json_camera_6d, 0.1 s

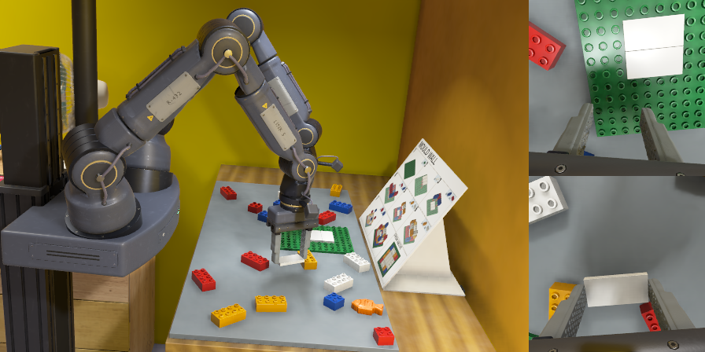R 58 184 1371, -7 95 31, -89 8 -44, 63. L 97 99 1613, -7 95 32, -20 30 -93, 48. Base. Camera 666, 7 -95 -32
{"right": {"position": [0.058, 0.184, 1.371], "rotation": [0.444, 0.311, -0.841, -0.894, 0.082, -0.441], "gripper": 0.063}, "left": {"position": [0.097, 0.099, 1.613], "rotation": [0.977, 0.129, -0.172, -0.204, 0.297, -0.933], "gripper": 0.048}, "base": [0.000, 0.000, 0.000]}

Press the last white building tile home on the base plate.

{"right": {"position": [0.069, 0.168, 1.419], "rotation": [0.660, 0.279, -0.698, -0.748, 0.159, -0.644], "gripper": 0.050}, "left": {"position": [0.063, 0.084, 1.651], "rotation": [0.933, 0.175, -0.316, -0.354, 0.273, -0.895], "gripper": 0.048}, "base": [0.000, 0.000, 0.000]}
